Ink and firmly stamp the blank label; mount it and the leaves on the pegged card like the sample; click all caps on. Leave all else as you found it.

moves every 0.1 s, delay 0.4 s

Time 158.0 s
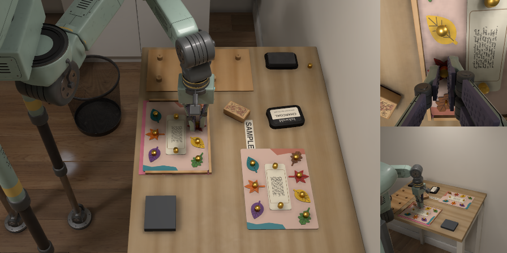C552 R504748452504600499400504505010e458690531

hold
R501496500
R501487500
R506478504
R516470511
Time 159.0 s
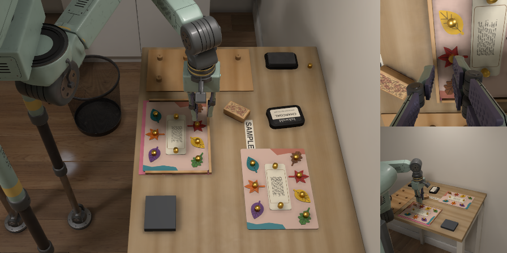C552 R508740454504600499400504505024e457686531

R555500538
R555501538501500498500
R555501537
R555501537
R556500538
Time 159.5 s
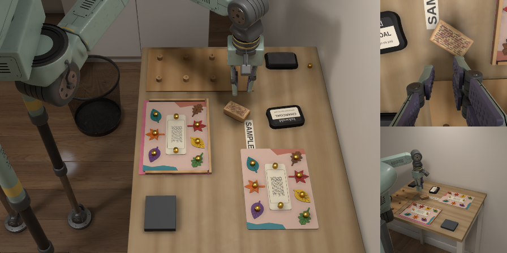C552 R533736472504600499400504505024e462688529

R554501537501500498500
R552501535
R548504532
R539511526502500498500
R528517519
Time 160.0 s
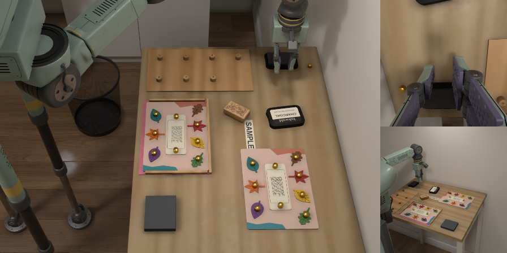C552 R562736491504600499400504505024e475690520

R515517510
R505512503
R502508501
hold
hold
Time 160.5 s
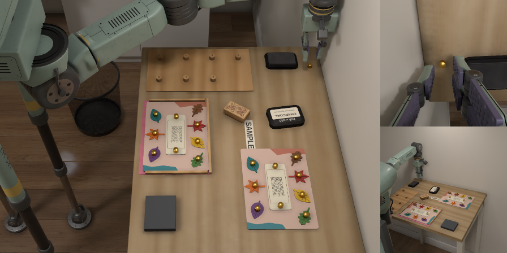C552 R585741507505600500400505505024e492693503

hold
R500508501
R500514502
R499517501
R500513500
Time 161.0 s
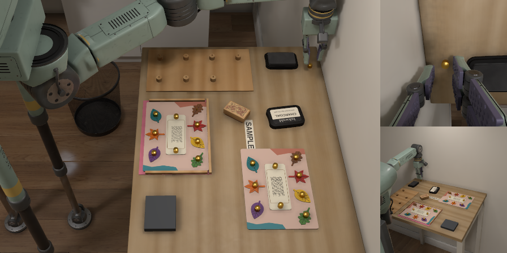C552 R585743507507600501400507505024e492694503

R500510500
R500506500
hold
hold
hold
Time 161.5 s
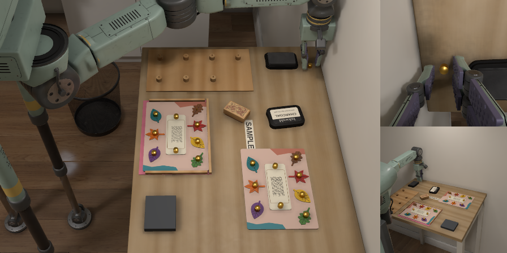C552 R585749508507600501400507505024e491697504

R500501500500500501476
hold
hold
hold
hold
hold
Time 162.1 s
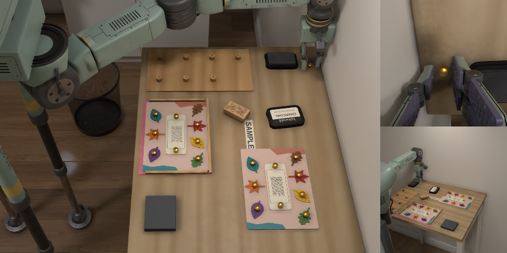C552 R585750508506600501400506505022e491698504

hold
hold
R500499499
R499492499
R495481497
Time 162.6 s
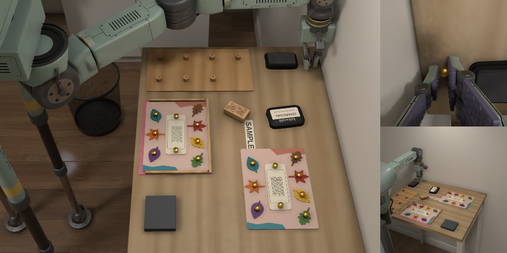C552 R585750508506600501400506505010e491698504

R482467490500500500500
R466461482
R451471475
R443487471
R439497468
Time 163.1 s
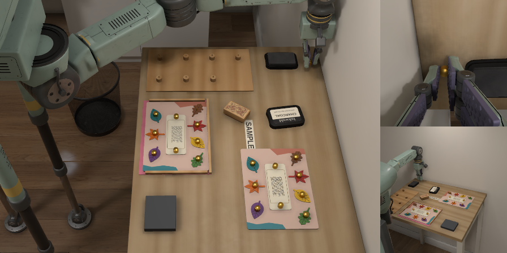C552 R584747507506600501400506505010e491696504

R439499468
R437500467
R438501468
R438501467
R437501467e472500513
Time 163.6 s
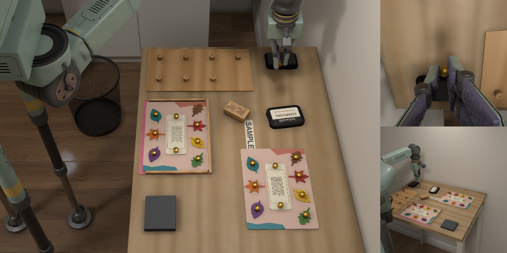C552 R557735492507600502400507505010e471689523

R439500468
R440502468
R448507473
R462514480
R478517488
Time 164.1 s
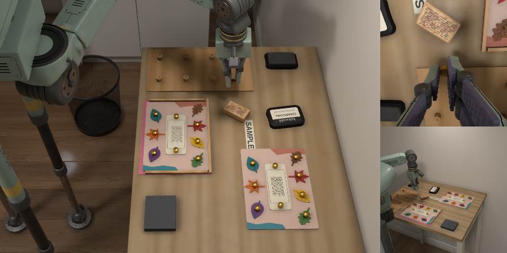C552 R525735476507600501400507505010e454687533

R491514494
R498508498
hold
hold
hold
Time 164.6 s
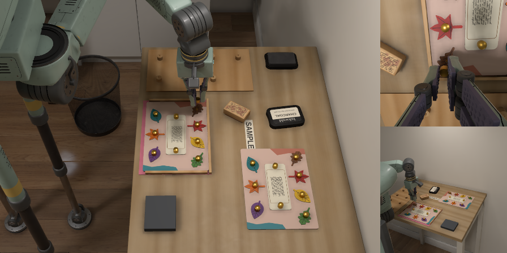C552 R505740466507600501400506505010e445687536

R500506501
R500512501
R500514501
R500511500
R500508500
R500506499
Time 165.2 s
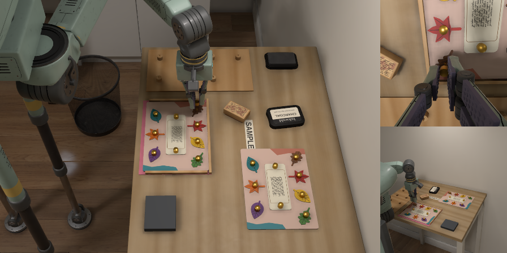C552 R504742465506600501400506505010e445689536

R500507500
R500507500
R500509500
R500510500
hold
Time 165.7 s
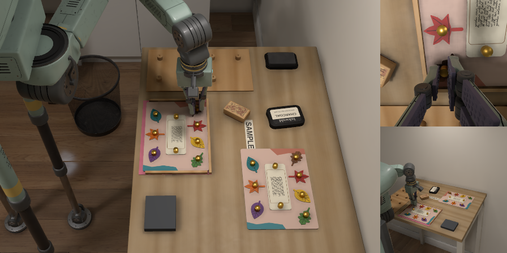C552 R504748465506600501400506505010e445691537

hold
R500505500
R500501500
R500500500
hold
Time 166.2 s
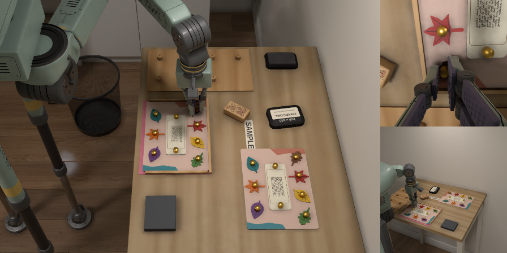C552 R504748465507600501400507505010e446692537

hold
R500500501500500500510
R500500501500500500508
R500500500
hold
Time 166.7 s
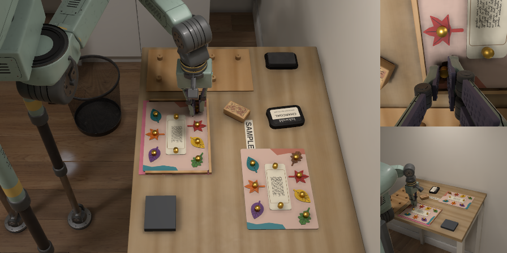C552 R504748465506600501400506505010e446691537

R500497500500500502500
R500490500499500505500
R500488499499500506500
hold
hold
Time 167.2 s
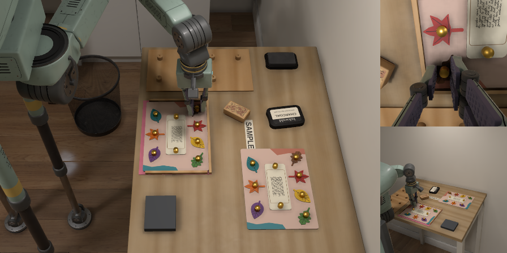C552 R504748465506600501400506505018e446692537

hold
R500500500500500500482
hold
hold
hold
hold
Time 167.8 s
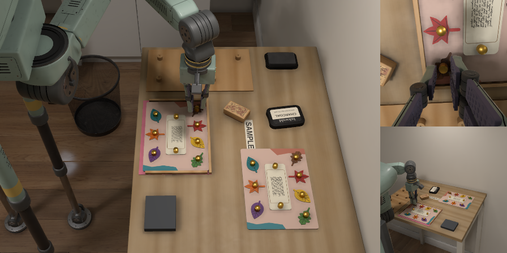C552 R504745465500600500400500505018e448690536

hold
R500502500
R500506500
R500510500
R500511500
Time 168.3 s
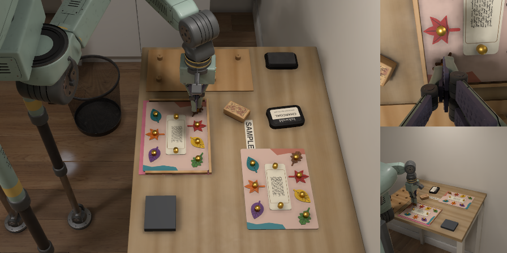C552 R504745465500600500400500505000e448690536

R500511501
hold
hold
hold
R500506500500500501540
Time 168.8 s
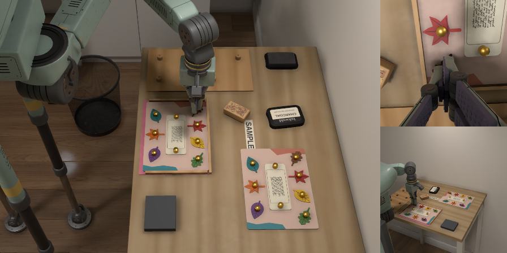C552 R504747465500600500400500505000e448691536

R500499500500500501540
R499483497500500500540
R497464492500500500540
R491449478500500500540
R485446464500500500540
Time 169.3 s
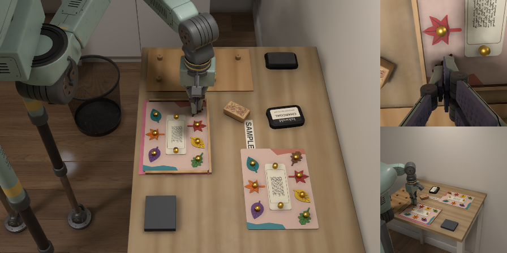C552 R504747465500600500400500505002e448691536

R480454451500500500540
R478469447500500501540
R479484447500500501536e534481473
R481494453e537494475
R486499467e527498481
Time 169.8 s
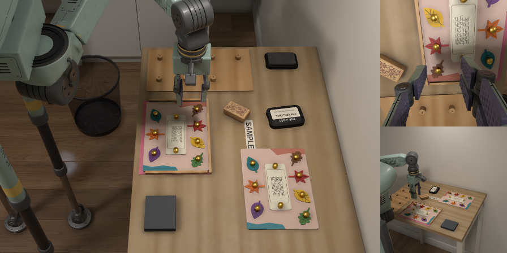C552 R500725454501600500400501505049e451680531

R492500483
R497500493
hold
hold
hold
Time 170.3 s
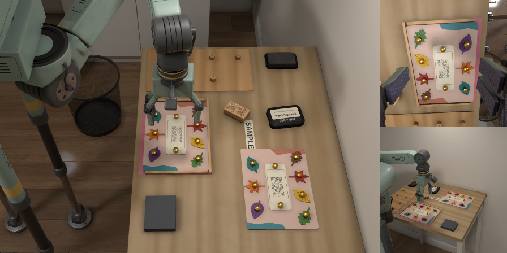C552 R491719432500600500400500505090e467670519

hold
hold
hold
hold
hold
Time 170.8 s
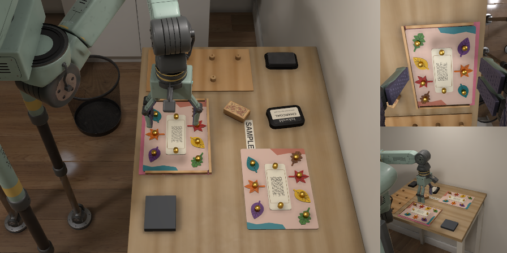C552 R490719431500600500400500505090e468670517

hold
hold
hold
hold
hold
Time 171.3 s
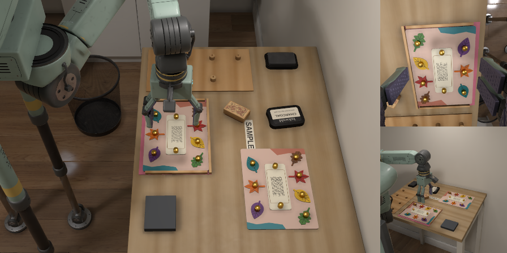C552 R490719431500600500400500505090e467670518

done
